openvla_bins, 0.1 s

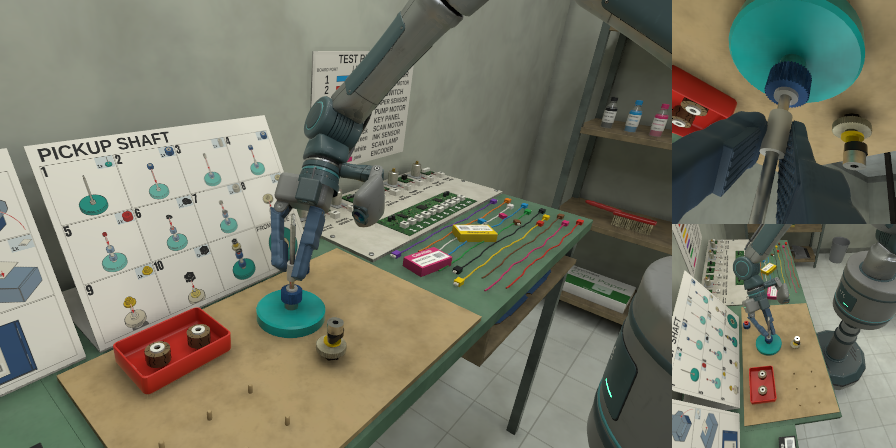R -62 71 683, -23 94 -25, 96 17 -24, 14. Base. Camera 1248, 6 -91 -41

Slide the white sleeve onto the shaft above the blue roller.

128 131 129 128 128 128 26 128 128 128
